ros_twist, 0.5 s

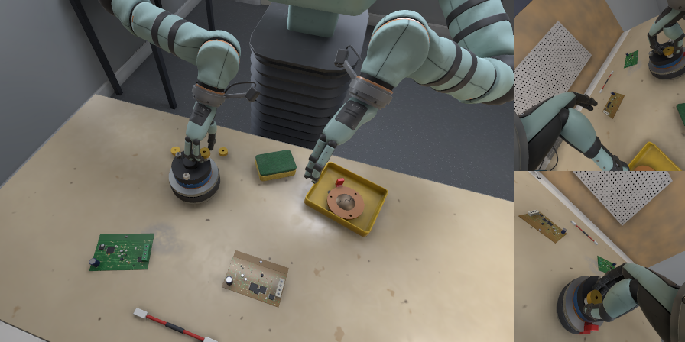R 515 -122 863, -1 0 -100, 97 -24 -1, 25, tips 13 21 105, 18 58 106, 3 59 105. L 514 132 953, 1 0 -100, -93 35 -1, 81, tips 13 16 100, 18 -95 101, 3 -95 102. Base. Camera 851 103 1353, -54 -17 -82, -32 95 2

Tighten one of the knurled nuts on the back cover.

right_twist: {linear: {x: -0.004, y: -0.002, z: -0.001}, angular: {x: 0.00, y: 0.01, z: 2.05}}
right_gripper: {position: 0.030}
right_thumb: {thumb_x: 0.000, thumb_y: 0.000, thumb_z: 0.000}
right_index: {index_x: 0.000, index_y: 0.000, index_z: 0.000}
right_middle: {middle_x: 0.000, middle_y: -0.002, middle_z: 0.000}
left_twist: {linear: {x: -0.001, y: -0.002, z: 0.001}, angular: {x: 0.00, y: 0.00, z: 0.00}}
left_gripper: {position: 0.080}
left_thumb: {thumb_x: 0.000, thumb_y: 0.000, thumb_z: 0.000}
left_index: {index_x: 0.000, index_y: 0.000, index_z: 0.000}
left_middle: {middle_x: 0.000, middle_y: 0.000, middle_z: 0.000}
cmd_vel: {linear: {x: 0.000, y: 0.000}, angular: {z: 0.000}}
